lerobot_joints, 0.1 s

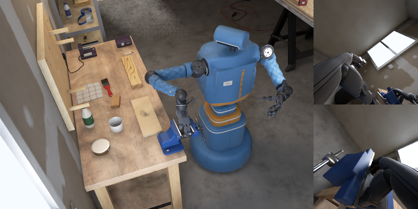R joints 62 97 -42 122 70 -70 27, 468 -499 81, -1 -25 -97, 100 -1 0, 71, tips 17 3 124, 28 91 125, 6 91 124, -13 42 57. L joints 31 22 -19 123 71 -44 65, 505 28 134, -13 -99 3, -99 13 -1, 96, tips 17 13 122, 29 -106 123, 6 -107 125, -18 -107 121. Torso joints 246. Camera 1670 -870 1501, -72 14 -69, 28 95 -10
{"right_j1.pos": 62.4, "right_j2.pos": 97.1, "right_j3.pos": -42.0, "right_j4.pos": 121.8, "right_j5.pos": 69.9, "right_j6.pos": -69.6, "right_j7.pos": 26.9, "right_grip.pos": 74, "right_thumb_x.pos": 16.9, "right_thumb_y.pos": 3.3, "right_thumb_z.pos": 123.8, "right_index_x.pos": 27.6, "right_index_y.pos": 90.6, "right_index_z.pos": 124.8, "right_middle_x.pos": 5.6, "right_middle_y.pos": 91.4, "right_middle_z.pos": 124.3, "right_ring_x.pos": -13.5, "right_ring_y.pos": 41.9, "right_ring_z.pos": 57.1, "left_j1.pos": 31.1, "left_j2.pos": 22.2, "left_j3.pos": -18.8, "left_j4.pos": 123.0, "left_j5.pos": 70.6, "left_j6.pos": -44.3, "left_j7.pos": 65.1, "left_grip.pos": 100, "left_thumb_x.pos": 16.8, "left_thumb_y.pos": 12.6, "left_thumb_z.pos": 122.0, "left_index_x.pos": 29.1, "left_index_y.pos": -106.0, "left_index_z.pos": 123.5, "left_middle_x.pos": 5.6, "left_middle_y.pos": -106.9, "left_middle_z.pos": 124.6, "left_ring_x.pos": -18.0, "left_ring_y.pos": -107.1, "left_ring_z.pos": 121.0, "t1.pos": 246.3}

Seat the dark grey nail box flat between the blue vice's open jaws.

{"right_j1.pos": 62.3, "right_j2.pos": 97.1, "right_j3.pos": -42.0, "right_j4.pos": 121.8, "right_j5.pos": 69.9, "right_j6.pos": -69.6, "right_j7.pos": 26.8, "right_grip.pos": 60, "right_thumb_x.pos": 16.9, "right_thumb_y.pos": 4.8, "right_thumb_z.pos": 123.8, "right_index_x.pos": 27.6, "right_index_y.pos": 90.1, "right_index_z.pos": 124.8, "right_middle_x.pos": 5.6, "right_middle_y.pos": 90.9, "right_middle_z.pos": 124.3, "right_ring_x.pos": -13.4, "right_ring_y.pos": 42.4, "right_ring_z.pos": 56.6, "left_j1.pos": 33.7, "left_j2.pos": 19.3, "left_j3.pos": -23.6, "left_j4.pos": 122.7, "left_j5.pos": 66.2, "left_j6.pos": -46.8, "left_j7.pos": 67.4, "left_grip.pos": 100, "left_thumb_x.pos": 16.8, "left_thumb_y.pos": 12.6, "left_thumb_z.pos": 122.0, "left_index_x.pos": 29.1, "left_index_y.pos": -105.9, "left_index_z.pos": 123.5, "left_middle_x.pos": 5.6, "left_middle_y.pos": -106.9, "left_middle_z.pos": 124.6, "left_ring_x.pos": -18.0, "left_ring_y.pos": -107.0, "left_ring_z.pos": 121.0, "t1.pos": 246.2}
